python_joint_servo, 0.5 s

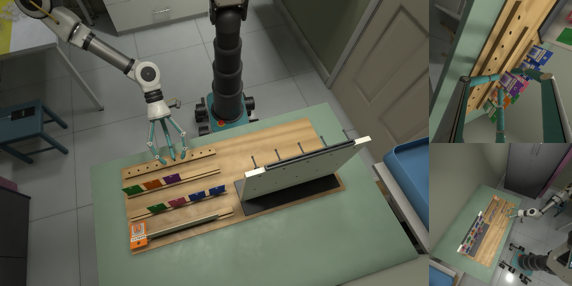R joints 30 76 -90 123 -27 -43 102, 475 -275 63, 74 13 -66, 65 11 75, 40, tips 0 -9 200, 31 17 200, -31 18 200. Torso joints 456. Base. Camera 851 -149 889, -44 3 -90, 13 99 -4
arm.servo_j([0.527, 1.320, -1.565, 2.145, -0.473, -0.752, 1.773])
arm.gripper.move(0.040)
arm.move_thumb(0.000, -0.009, 0.200)
arm.move_index(0.031, 0.017, 0.200)
arm.move_middle(-0.031, 0.018, 0.200)
torso.move(0.456)
base.move(0.000, 0.000, 0.000)

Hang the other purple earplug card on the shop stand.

arm.servo_j([0.543, 1.318, -1.545, 2.081, -0.427, -0.681, 1.755])
arm.move_middle(-0.030, 0.017, 0.200)
